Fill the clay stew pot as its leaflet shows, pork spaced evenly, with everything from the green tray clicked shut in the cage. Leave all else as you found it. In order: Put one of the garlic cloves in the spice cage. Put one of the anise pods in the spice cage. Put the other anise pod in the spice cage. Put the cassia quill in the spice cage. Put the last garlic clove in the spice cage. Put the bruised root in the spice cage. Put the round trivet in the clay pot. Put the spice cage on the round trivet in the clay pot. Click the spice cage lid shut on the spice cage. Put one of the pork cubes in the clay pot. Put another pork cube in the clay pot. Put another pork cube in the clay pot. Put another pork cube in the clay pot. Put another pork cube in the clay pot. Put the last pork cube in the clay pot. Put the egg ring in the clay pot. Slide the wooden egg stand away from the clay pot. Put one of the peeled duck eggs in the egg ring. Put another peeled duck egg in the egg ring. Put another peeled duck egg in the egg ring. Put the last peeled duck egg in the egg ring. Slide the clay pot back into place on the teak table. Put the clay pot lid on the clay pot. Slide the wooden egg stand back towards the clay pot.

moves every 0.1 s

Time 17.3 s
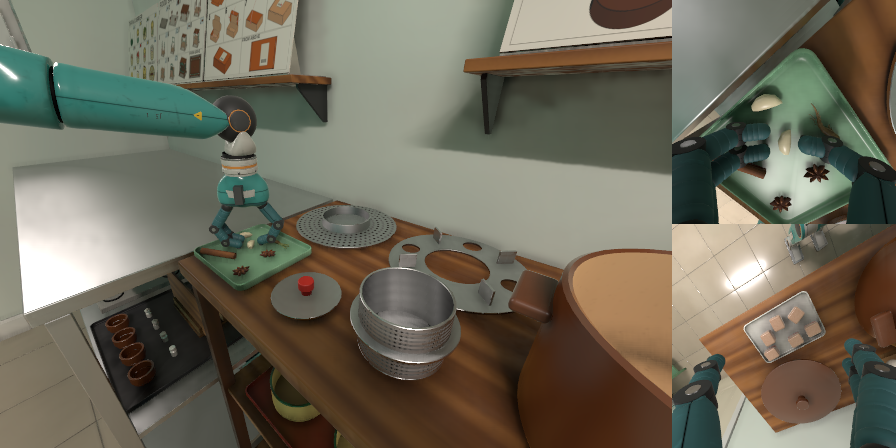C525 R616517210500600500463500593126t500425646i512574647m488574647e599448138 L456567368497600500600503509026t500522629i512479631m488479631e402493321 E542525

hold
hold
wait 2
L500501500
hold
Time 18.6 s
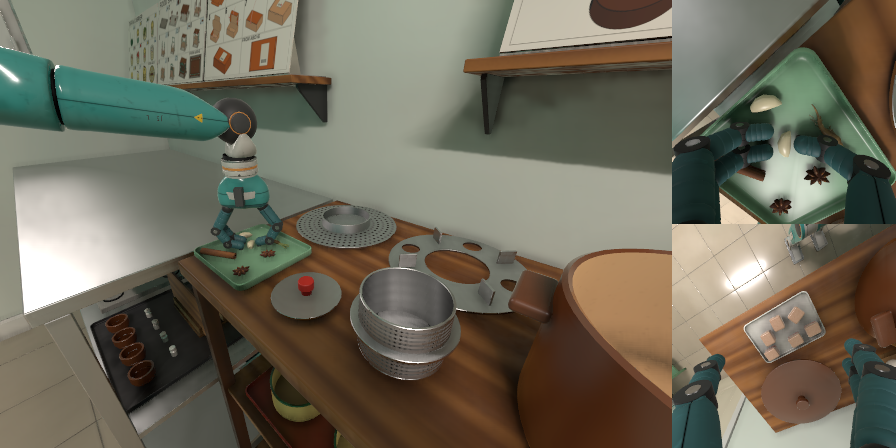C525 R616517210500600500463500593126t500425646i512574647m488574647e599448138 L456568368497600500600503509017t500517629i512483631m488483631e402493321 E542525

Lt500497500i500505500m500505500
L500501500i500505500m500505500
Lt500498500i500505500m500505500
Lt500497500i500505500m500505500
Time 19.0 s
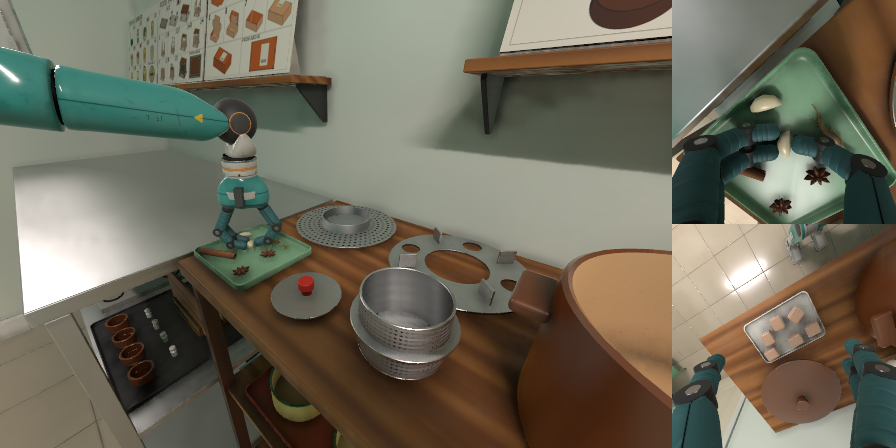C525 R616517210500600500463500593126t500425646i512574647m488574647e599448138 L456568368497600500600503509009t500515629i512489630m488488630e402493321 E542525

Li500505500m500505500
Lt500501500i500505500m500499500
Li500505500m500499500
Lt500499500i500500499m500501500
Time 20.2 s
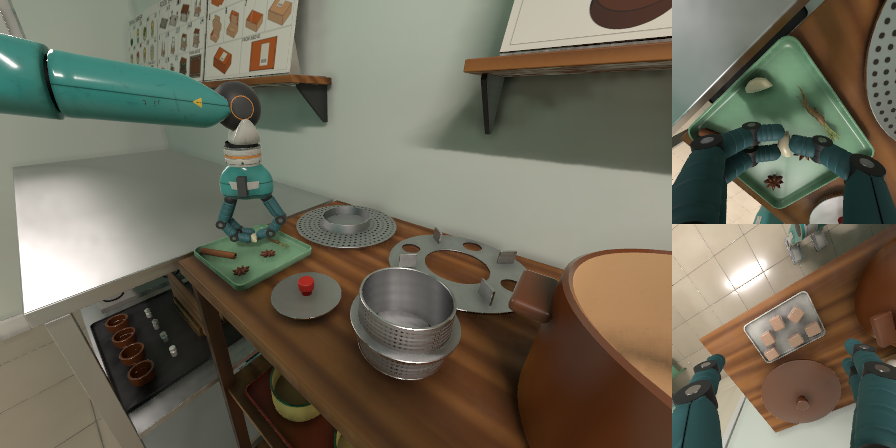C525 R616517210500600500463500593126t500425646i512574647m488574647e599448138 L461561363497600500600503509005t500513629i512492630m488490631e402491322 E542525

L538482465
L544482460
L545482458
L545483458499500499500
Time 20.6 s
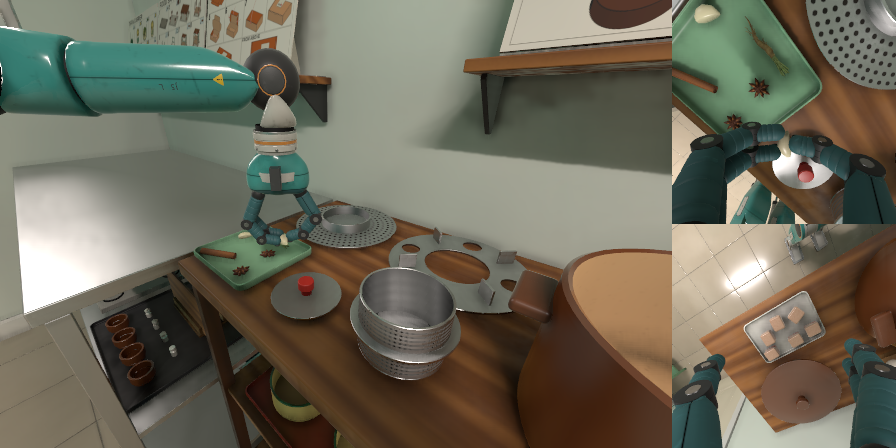C525 R616517210500600500463500593126t500425646i512574647m488574647e599448138 L480553346497600501600503509005t500513629i512492630m488490631e408492324 E542525

L545484459
L546485459
L547485459
L547486460500500499500e546502510
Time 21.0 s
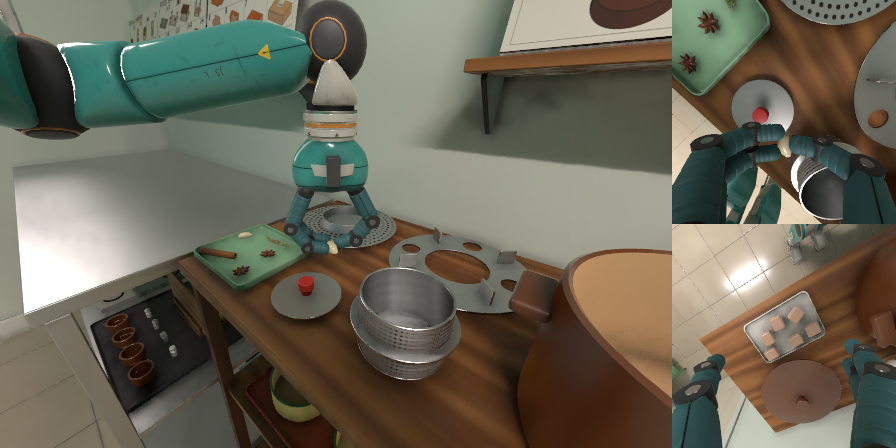C525 R616517210500600500463500593126t500425646i512574647m488574647e599448138 L500547328498600500600502509005t500513629i512492630m488490631e425497328 E542525

L546486461e546491510
L541487464e545490507
L535487468e540487505
L526492476e530491502
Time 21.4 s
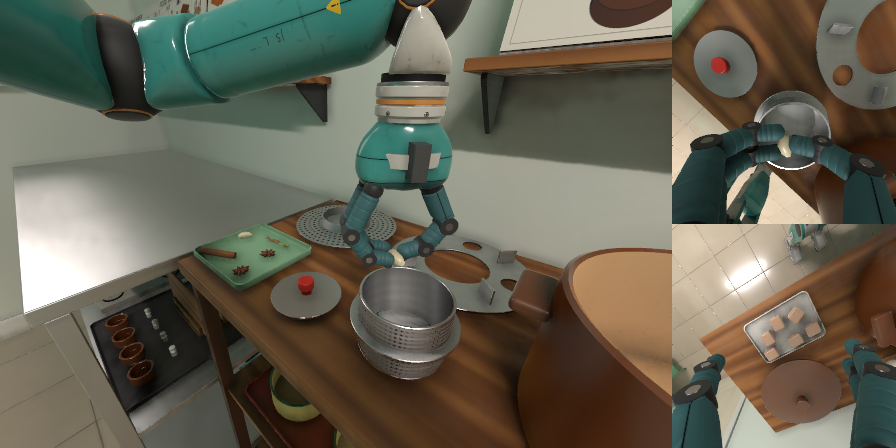C525 R616516210500600500463500593126t500425646i512574647m488574647e599448138 L516541313499600501600501509005t500513629i512492630m488490631e444493331 E542525

L518494484499500499500e521496500
L509497492
hold
Li500501500m500504498
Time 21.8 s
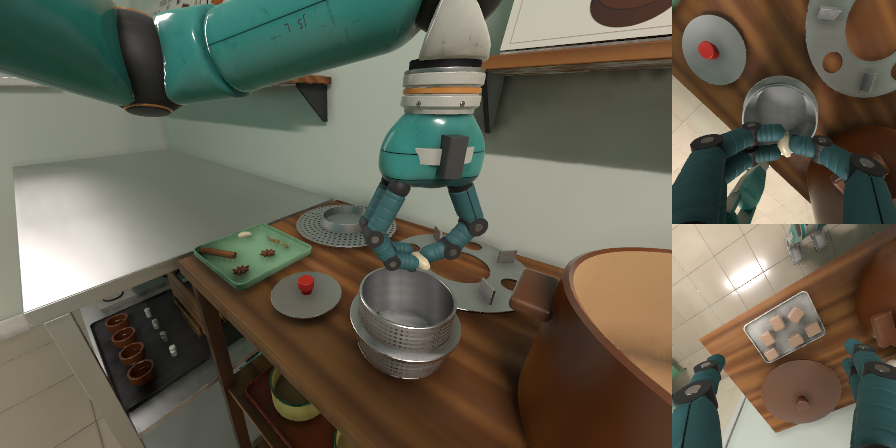C525 R616516210500600500463500593126t500425646i512574647m488574647e599448138 L520540310500600500600500509005t500513629i512492630m488490631e450492331 E542525

hold
L499503500
L497514501
L496525502
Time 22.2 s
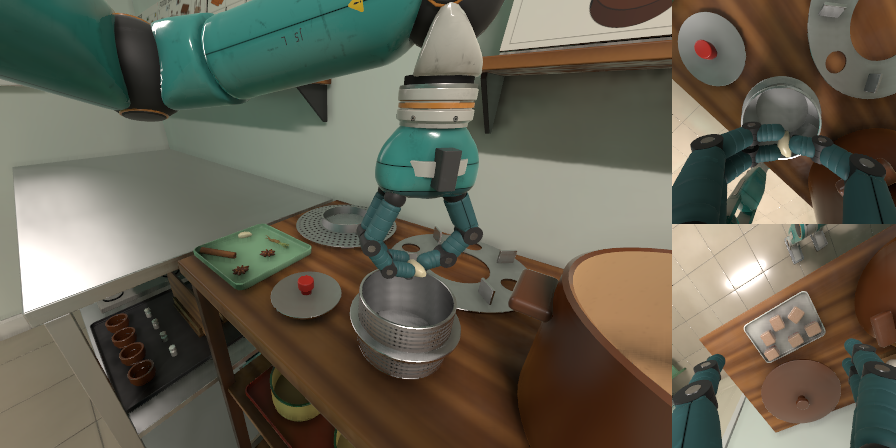C525 R616516210500600500463500593126t500425646i512574647m488574647e599448138 L519544310500600500600500509005t500513629i512492630m488490631e449493331 E542525

L497527502
L499523500
L500513499
hold
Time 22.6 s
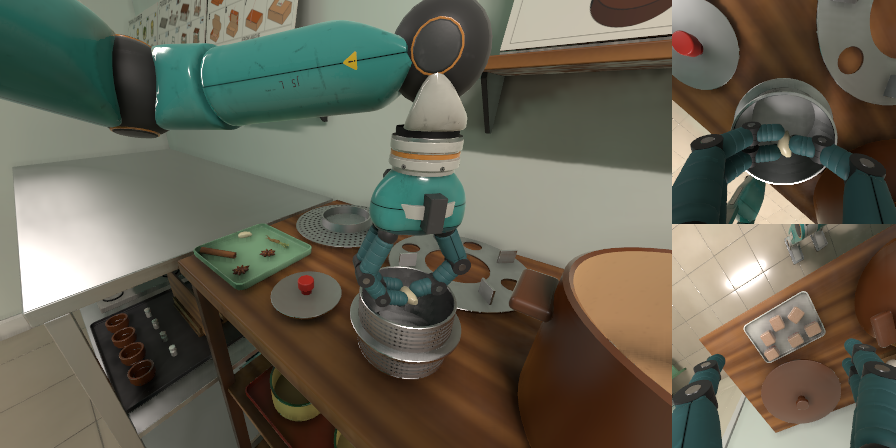C525 R616516210500600500463500593126t500425646i512574647m488574647e599448138 L519552311500600500600500509005t500513629i512492630m488490631e447497329 E542525

L500500500
hold
Lt500498499m500503498
Lt500499500i500501500m500501500
Lt500501500i500499500m500499500
Lt500502500i500498500m500498500
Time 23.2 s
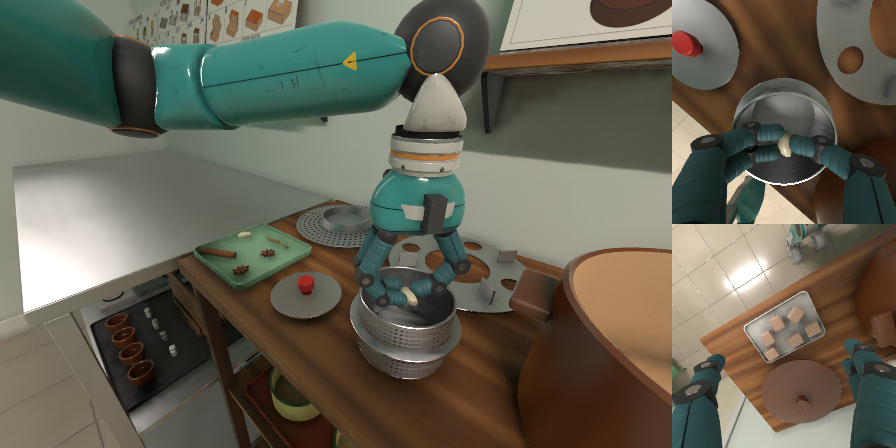C525 R616516210500600500463500593126t500425646i512574647m488574647e599448138 L519552311500600500600500509006t500514629i512492631m488489631e447497329 E542525

Lt500504500i500496500m500497500
Lt500505500i500495500m500496500
Lt500503500i500493500m500495500
Lt500501500i500495500
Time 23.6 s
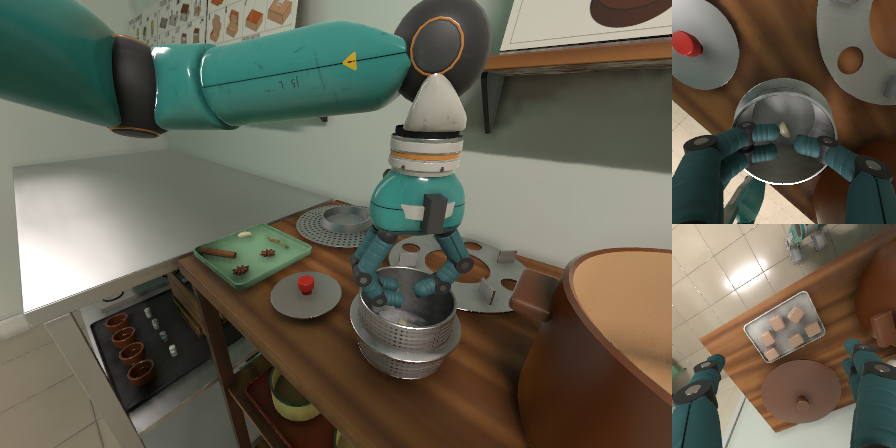C525 R616516210500600500463500593126t500425646i512574647m488574647e599448138 L519552311500600500600500509014t500518629i512488631m488486631e447497329 E542525

Lt500499500
hold
L500499500t500502500i500496500m500497500
L500492500t500508501i500492500m500492500
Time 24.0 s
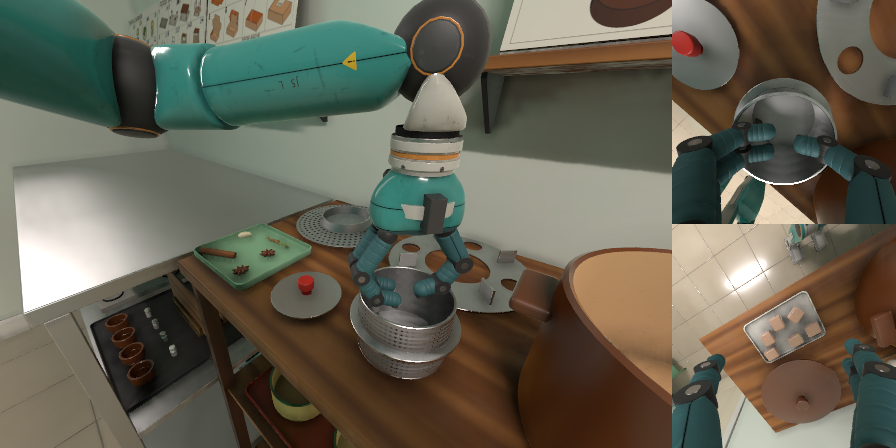C525 R616516210500600500463500593126t500425646i512574647m488574647e599448138 L519551311500600500600500509018t500518629i512483631m488483631e447497329 E542525

L498484502500499500500t500507500i500492500
L488483510500498500500t500505500
L475487520500496501500
L462493531499492501500
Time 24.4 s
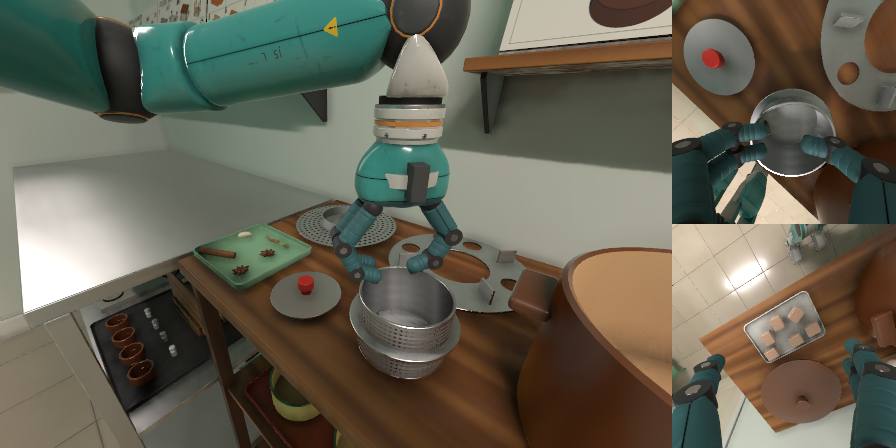C525 R616516210500600500463500593126t500425646i512574647m488574647e599448138 L515546314500600500599500511032t500525629i512476631m488476631e441493331 E542525

L454497539499490501500
L452505543500488501500
L453512543500487501500
L454517543500487501500
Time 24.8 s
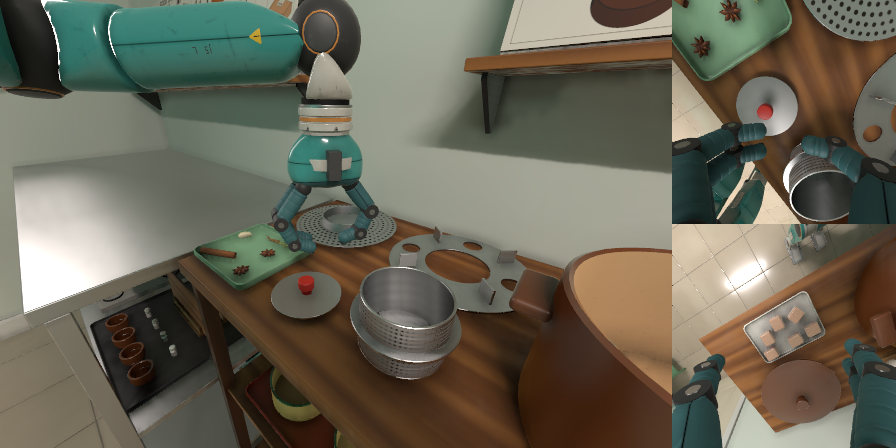C525 R616516210500600500463500593126t500425646i512574647m488574647e599448138 L493547333498600499596502529033t500526630i512475631m488475631e420487330 E542525

L455519543500487501500
L456517542500489501500
L459514539500491501500
L468510531500493500500
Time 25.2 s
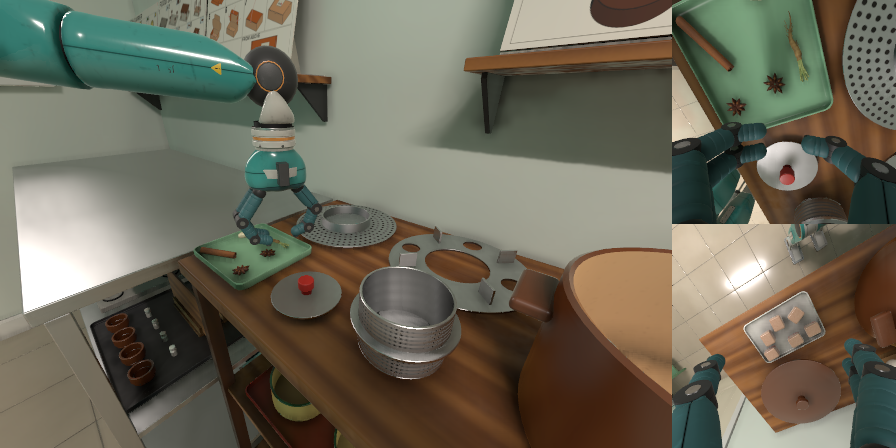C525 R616516210500600500463500593126t500425646i512574647m488574647e599448138 L474554351497600498589504545033t500526630i512475631m488475631e407483326 E542525

L478507521500495500500
L489503511
hold
hold
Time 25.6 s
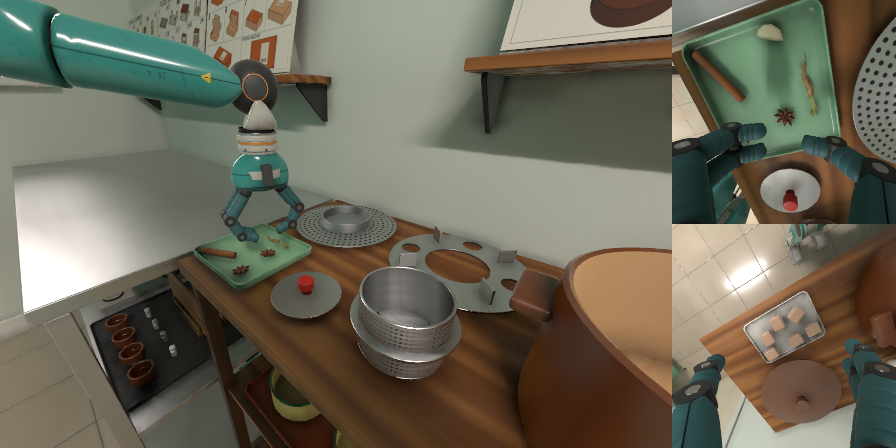C525 R616516210500600500463500593126t500425646i512574647m488574647e599448138 L468556357497600498587504549033t500526630i512475631m488475631e405482325 E542525

hold
hold
L498508502
L497517504
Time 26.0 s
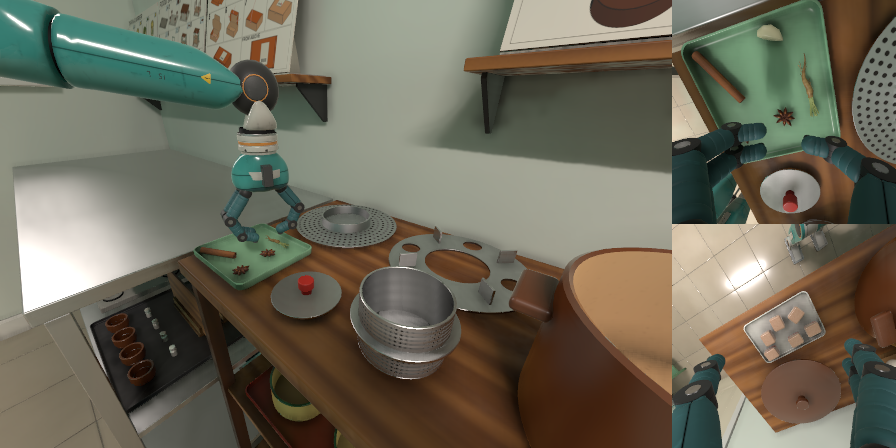C525 R616516210500600500463500593126t500425646i512574647m488574647e599448138 L468557357497600498587504549033t500526630i512475631m488475631e405482325 E542525

L496521505
L497519504
L498516502
L499513501
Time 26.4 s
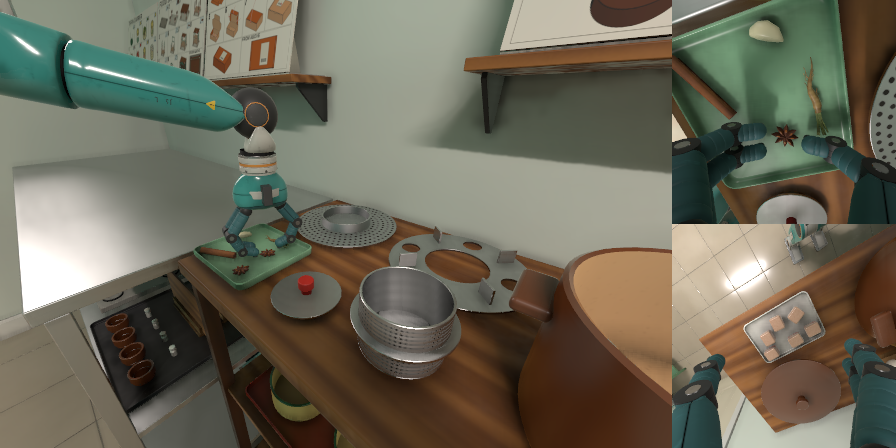C525 R616516210500600500463500593126t500425646i512574647m488574647e599448138 L466565358497600498587504548033t500526630i512475631m488475631e406486325 E542525

hold
L500502500
hold
hold
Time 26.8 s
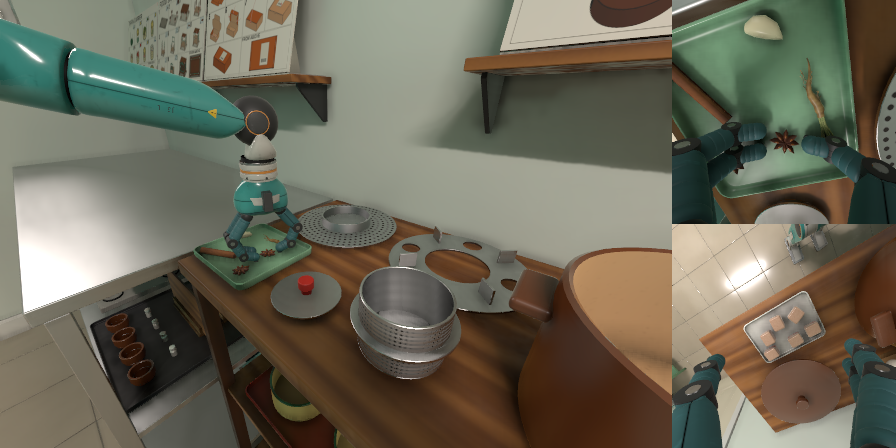C525 R616516210500600500463500593126t500425646i512574647m488574647e599448138 L466567359497600498587504548033t500526630i512475631m488475631e406487325 E542525

hold
hold
hold
hold
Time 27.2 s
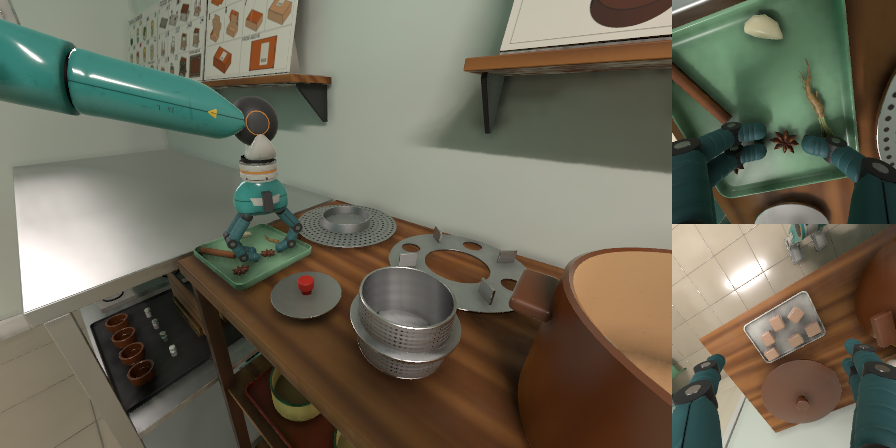C525 R616516210500600500463500593126t500425646i512574647m488574647e599448138 L466567359497600498587504548033t500526630i512475631m488475631e406487325 E542525

hold
L500501500
L500502500
hold
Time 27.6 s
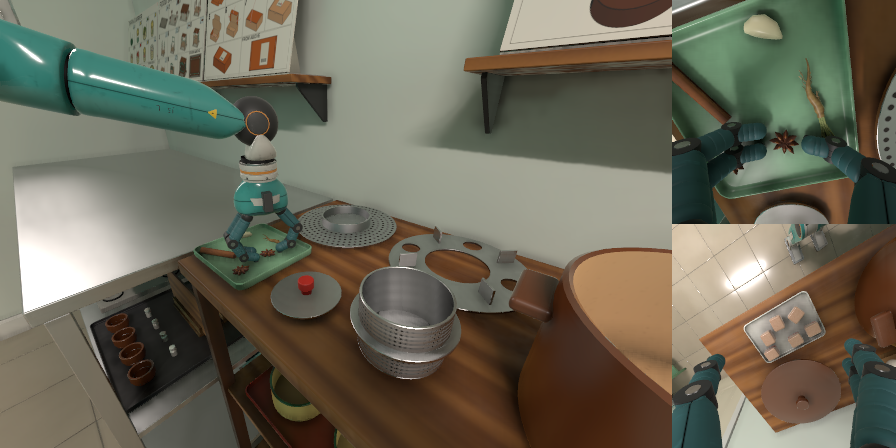C525 R616516210500600500463500593126t500425646i512574647m488574647e599448138 L466567359497600498587504548033t500526629i512475631m488475631e406487325 E542525

hold
hold
hold
hold
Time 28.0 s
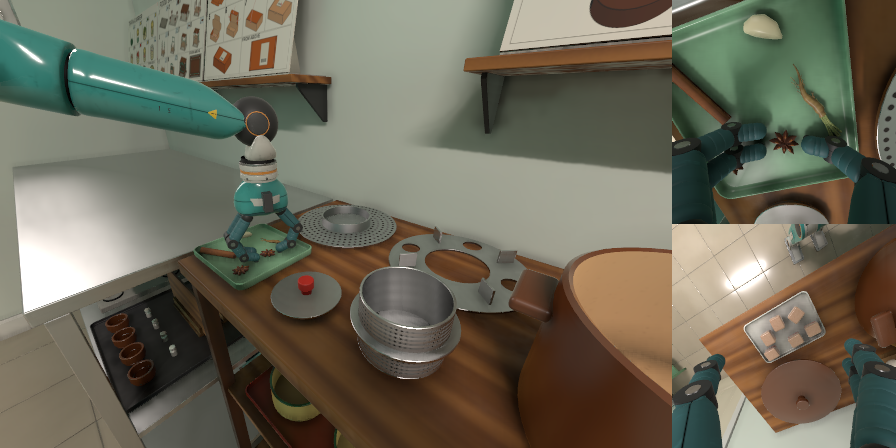C525 R616516210500600500463500593126t500425646i512574647m488574647e599448138 L466567359497600498587503548033t500525629i512475631m488475631e406487325 E542525

Lt500494501i500505500m500505500
hold
Lt500495500i500505500m500505500
Li500505500m500505500
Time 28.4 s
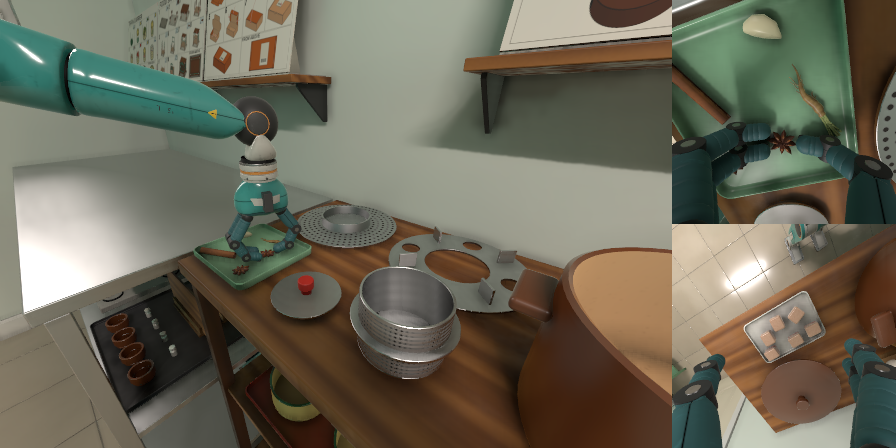C525 R616516210500600500463500593126t500425646i512574647m488574647e599448138 L466567359497600498587503548023t500520629i512480631m488480631e406487325 E542525

Lt500499500i500505500m500505500
Lt500503500i500505500m500500499
Li500505499
Lt500499500i500500499m500502499
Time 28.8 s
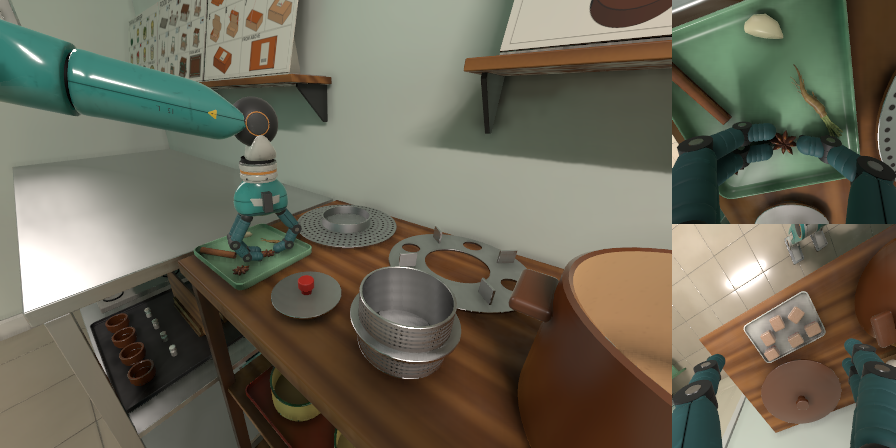C525 R616516210500600500463500593126t500425646i512574647m488574647e599448138 L466567359497600498587504548021t500521629i512485631m488482630e406487325 E542525

Lt500497499i500501499m500504499
hold
Lt500497499i500502499
Lm500503499
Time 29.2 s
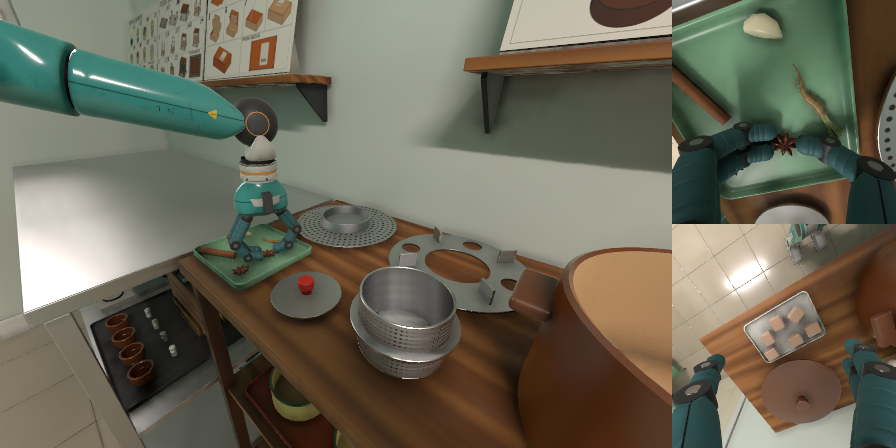C525 R616516210500600500463500593126t500425646i512574647m488574647e599448138 L466567359497600498587504548019t500520628i512485630m488483630e406487325 E542525

hold
Li500501500m500504499
hold
L500498500
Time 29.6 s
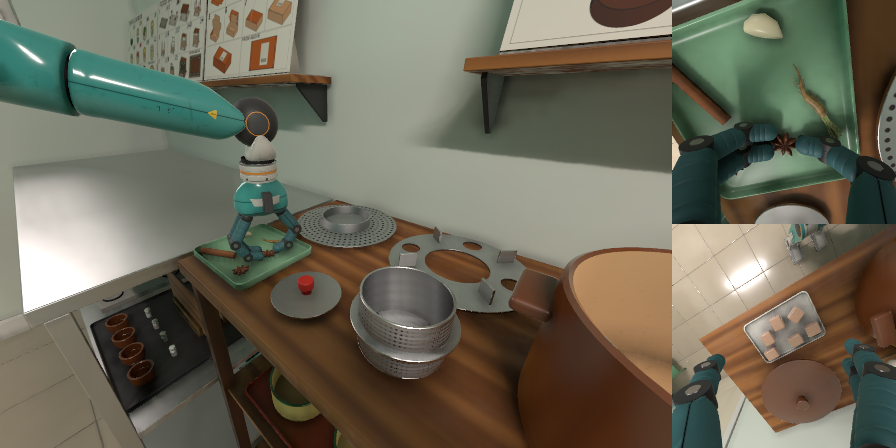C525 R616516210500600500463500593126t500425646i512574647m488574647e599448138 L466567359497600498587504548018t500520629i512486630m488483630e406487325 E542525

L500493500
L502487498
L507484493t500497499i500502499m500503499
L517483485500497500500
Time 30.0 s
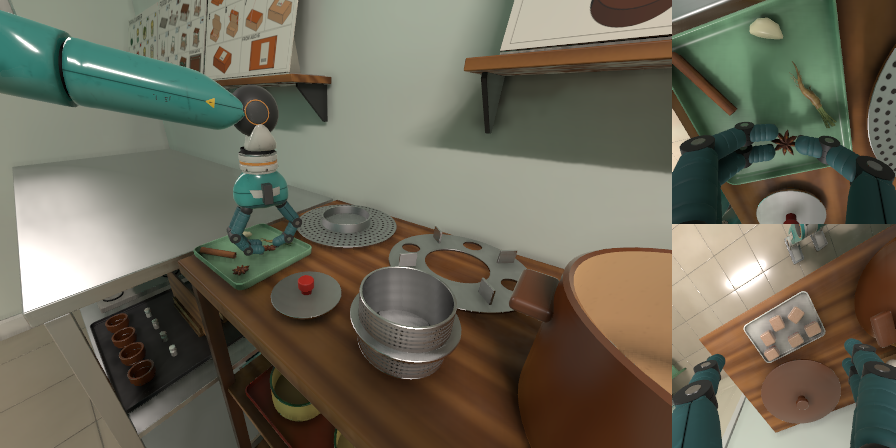C525 R616516210500600500463500593126t500425646i512574647m488574647e599448138 L468563357497600498587504548017t500519629i512487630m488484630e406485325 E542525

L528481473500492500500
L537479465501487500500t500496499i500501500
L540478462501482500500
L541478462500477500500
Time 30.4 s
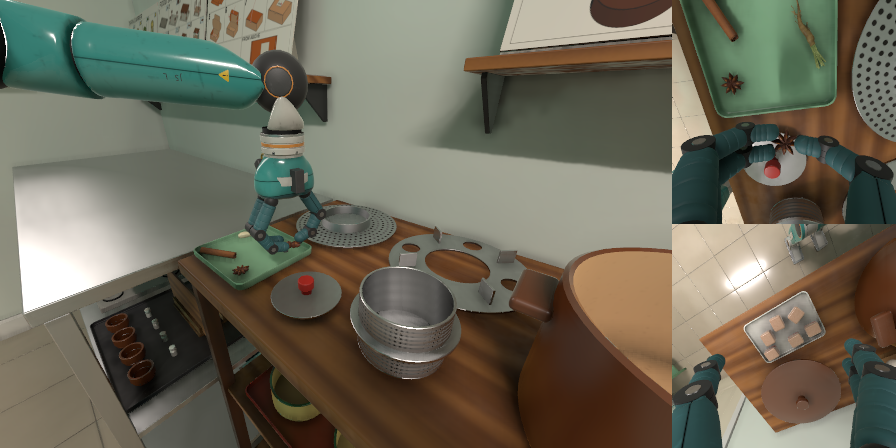C525 R616516210500600500463500593126t500425646i512574647m488574647e599448138 L482554344498600499577502564016t500519629i512487630m488484630e412486327 E542525

L541478462500474500500
L543480461500473499500
L544485461500474499500
L543492462500475499500
